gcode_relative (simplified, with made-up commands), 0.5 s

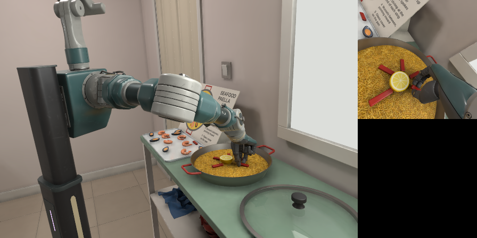R 371 -462 41, 0 1 -100, 100 -2 0, 8, tips 14 35 124, 23 58 125, 6 58 125, -10 43 56, -22 42 51. Base. Camera -451 -848 475, 75 61 -27, 61 -79 -7

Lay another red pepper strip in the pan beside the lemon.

G91 G1 X0.7 Y0.4 Z5.8 A0.0 B0.0 C0.0 S10.7
M100 (thumb) -0.5 -9.8 2.3
M100 (index) 0.4 4.9 0.8
M100 (middle) 0.3 5.5 1.7
